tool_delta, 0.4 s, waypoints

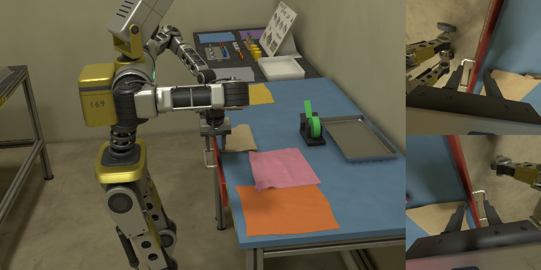R 1 816 1548, -2 98 21, -100 0 -7, 46. L -17 816 1718, 2 99 -17, 100 0 7, 46. Base. Camera 1713, -3 44 90, 100 6 0

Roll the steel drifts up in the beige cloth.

R501512500500500500500 L500488500 B500500500
